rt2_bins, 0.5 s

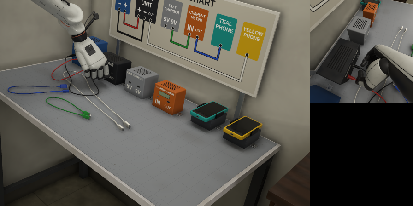R 765 304 39, 25 50 -83, 39 -84 -38, 5, tips 25 48 154, 25 86 157, 9 61 105, -14 57 94, -30 55 84. Base. Camera 245 -1148 674, 45 78 -44, 89 -44 14

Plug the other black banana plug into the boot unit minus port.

0 128 128 128 128 128 128 255 128 133 128 128 121 128 128 128 128 128 128 128 128 128 128 128 128 128
